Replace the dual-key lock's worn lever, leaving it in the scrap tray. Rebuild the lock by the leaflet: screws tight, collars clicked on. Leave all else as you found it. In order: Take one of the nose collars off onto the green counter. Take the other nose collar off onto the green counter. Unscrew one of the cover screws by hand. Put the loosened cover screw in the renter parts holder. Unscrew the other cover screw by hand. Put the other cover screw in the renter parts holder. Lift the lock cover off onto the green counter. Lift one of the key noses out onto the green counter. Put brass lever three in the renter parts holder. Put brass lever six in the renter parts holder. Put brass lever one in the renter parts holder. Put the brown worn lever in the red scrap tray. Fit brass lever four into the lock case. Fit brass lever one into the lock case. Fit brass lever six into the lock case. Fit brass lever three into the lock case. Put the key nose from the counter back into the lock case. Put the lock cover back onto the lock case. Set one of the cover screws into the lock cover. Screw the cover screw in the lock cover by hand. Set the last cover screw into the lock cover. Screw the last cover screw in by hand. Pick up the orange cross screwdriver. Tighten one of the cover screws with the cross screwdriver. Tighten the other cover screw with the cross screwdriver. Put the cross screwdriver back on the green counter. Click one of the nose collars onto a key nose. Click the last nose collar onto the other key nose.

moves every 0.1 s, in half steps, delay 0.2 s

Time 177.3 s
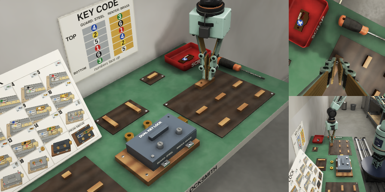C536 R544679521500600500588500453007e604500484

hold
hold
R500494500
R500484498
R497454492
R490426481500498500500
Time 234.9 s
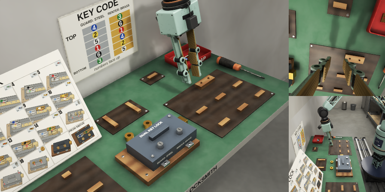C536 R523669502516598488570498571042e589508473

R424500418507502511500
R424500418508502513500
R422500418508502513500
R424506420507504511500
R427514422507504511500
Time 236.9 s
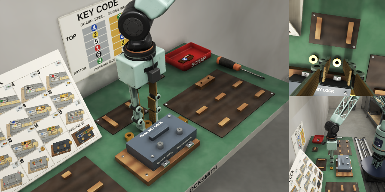C536 R488683464501600500573499569042e573518448

hold
R500500500500500500470
hold
hold
hold
hold
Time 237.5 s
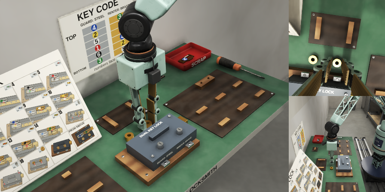C536 R488683464500600500573500569027e573518448

hold
R500492500
R500476500
R500452500
R498430500
R505418493
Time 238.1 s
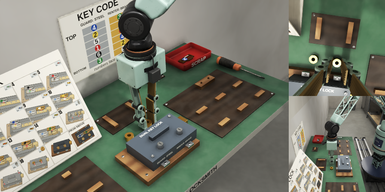C536 R488681464500600500573500569027e573517448

R518422482
R538440461
R559462437
R575482419
R581494416
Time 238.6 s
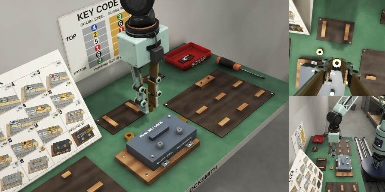C536 R491663460499600500573500569027e583505444

R572506425
R554516441
R534518464
R514514484
R502506498
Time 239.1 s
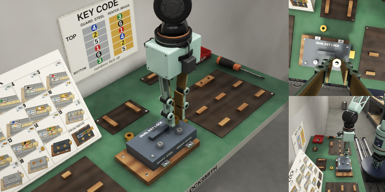C536 R510662441499600502573500569027e594493433

R498504502
hold
hold
R500504500
R500508498
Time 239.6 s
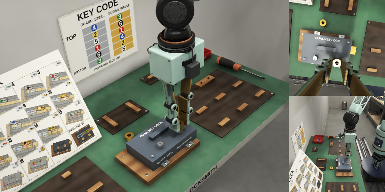C536 R512664439501600500573500569027e593494432

R500512498
R500516500
R500528500
R500538500
R500528500
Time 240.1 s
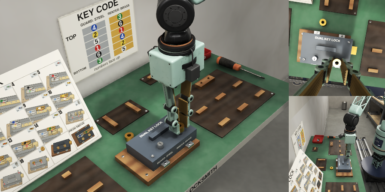C536 R512666439501600500573499569027e591495432

hold
hold
R500506500500500500500
R500498500500500500511
R500496500
R500496500
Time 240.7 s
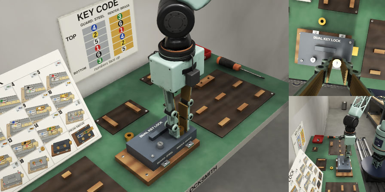C536 R511669439500600500573500569027e590497432

hold
hold
hold
R500496500
R500482500
R500468500
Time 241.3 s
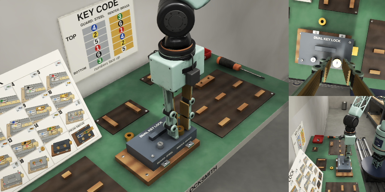C536 R511669439500600500573500569038e590496432

R500474500
R500490500
hold
R500500500500500500474
hold
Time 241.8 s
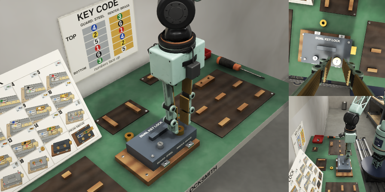C536 R512664439500600500573500569038e593494432

hold
hold
hold
hold
R500502500
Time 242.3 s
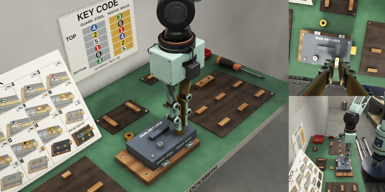C536 R511664439500600500573500569012e593494432

R500512500
R500522500
R500528500
R502528500
R500528500
hold
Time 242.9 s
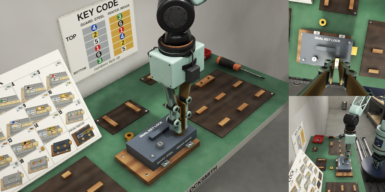C536 R511666439500600500573500569012e591495432

hold
R500512500
R500496500500500500524
R500494500
hold
R500498500
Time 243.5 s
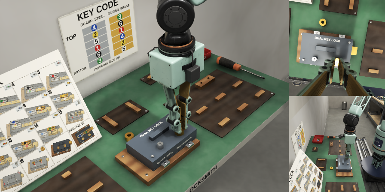C536 R511666439500600500573500569018e592495432

R502500500
R500510500
R500522500
R500520500
hold
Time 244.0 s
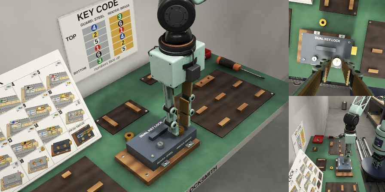C536 R511666439500600500573500569036e592495432

hold
R500500500500500500476
R500500500
hold
hold
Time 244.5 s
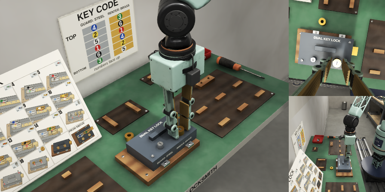C536 R512669439500600500573500569032e590496432

hold
hold
R500498500
R500496500
hold
hold
R500498500500500500515
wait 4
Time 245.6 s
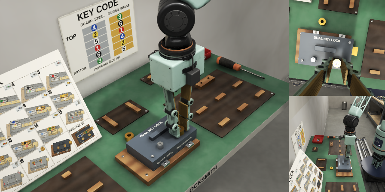C536 R511668439500600500573500569032e590496432

R500500500
R500490500
R500474500
R488468503
R463476512
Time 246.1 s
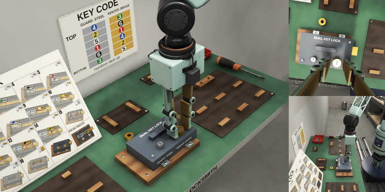C536 R511667439500600500573500569042e592495432

R432488522
R409496529
R397502532
R391506535
R399518534
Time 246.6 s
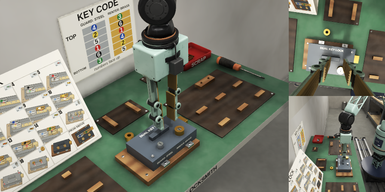C536 R499662443501600500573499569042e587500434

R413540528
R434560520
R463570510
R484554504
R496532502
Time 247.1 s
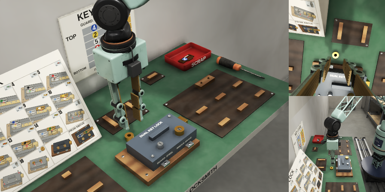C536 R475669450503600500573498569042e571519439

R500510500
R502502500
hold
hold
R500522500
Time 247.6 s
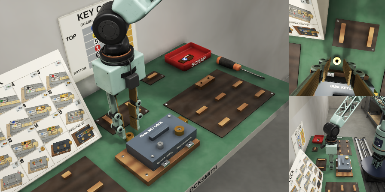C536 R473677451500600500573500569042e568523439

R500538500
R500536500
R500514500
hold
hold
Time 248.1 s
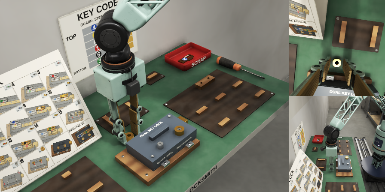C536 R474683451501600500573499569042e566526440

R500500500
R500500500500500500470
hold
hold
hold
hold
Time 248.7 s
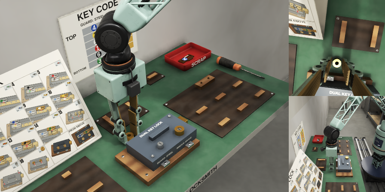C536 R473683451500600500573500569027e566526440

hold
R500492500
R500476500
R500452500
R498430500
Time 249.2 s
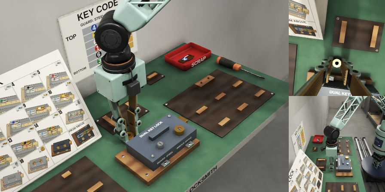C536 R474682451500600500573500569027e566526440

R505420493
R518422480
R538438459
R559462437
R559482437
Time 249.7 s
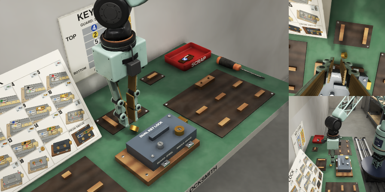C536 R476664448499600500573500569015e573516438

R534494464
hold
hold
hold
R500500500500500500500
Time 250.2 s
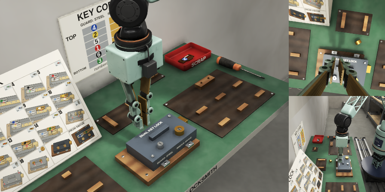C536 R485660438499600501573500569012e581506431

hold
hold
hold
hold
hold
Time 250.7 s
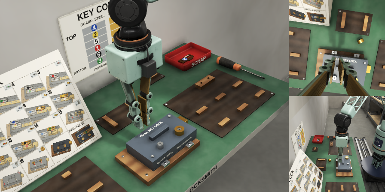C536 R485660438500600501573500569012e581506431

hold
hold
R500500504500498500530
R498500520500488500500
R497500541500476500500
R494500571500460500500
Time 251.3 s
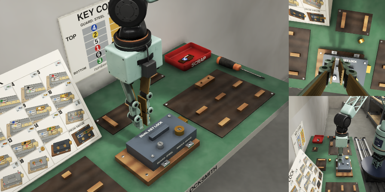C536 R485660439500600501572500570014e581506432

R494502591498448498500
R494506603498442496500
R492516602497442492500
R494536583496452482500
R495560565495464472500
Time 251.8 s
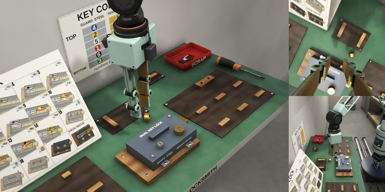C536 R484661458501600499542500591042e579509443

R496570537497478470500
R500562516497488472500
R502542502500496482500
R502522500
hold
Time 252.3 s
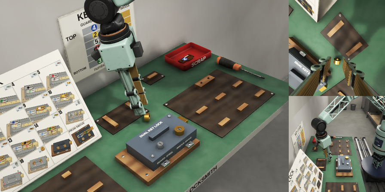C536 R483675472525597495513501599042e562536454

hold
R500502500
hold
R502504500
R506520497
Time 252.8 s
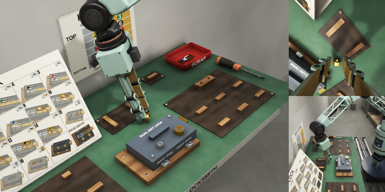C536 R483676472526597496513500599042e562536454

R510536497
R508534499
R504514500
R500500500
R500502500500500500470
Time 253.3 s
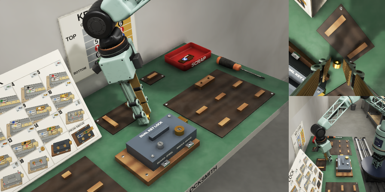C536 R485682472526597497513500599042e561538454

hold
hold
hold
hold
hold
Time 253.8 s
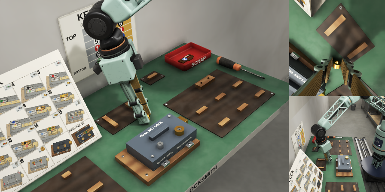C536 R485682472526597497513500599026e561538454

R500498500
R500490500
R500480500
R500474500
R500478500
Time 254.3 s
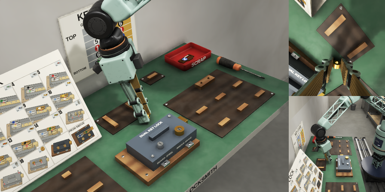C536 R485681472526597497513500599026e561538454

R500488500
hold
hold
R500476500
R500450498
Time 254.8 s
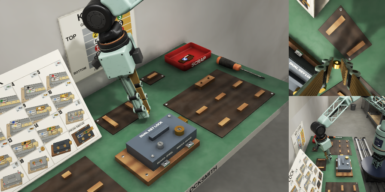C536 R485677472526597497513500599026e562535453

R501424494505504505500
R502420486509508511500
R509440471518516518500
R511470458527522527500
R515492452532524533500
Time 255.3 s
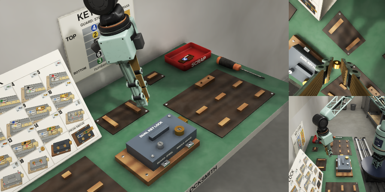C536 R485661469518598501520495598026e571520448

R514494450532524535500
R511498454528522531500
R509498459525520525500
R510500463523520524500
R510500465521518522500
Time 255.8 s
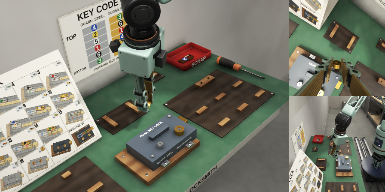C536 R488660458494597524542480589026e583504433

R508498467521518522500
R508498467520518520500
R508500467521518522500
R510502467523518522500
R510500467523518522500
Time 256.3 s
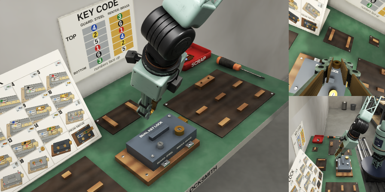C536 R491660449481588543560475576026e587499419

R510500465525520523500
R512500460527522527500
R509498457530524531500
R513498452532526533500
R514500450534528534500
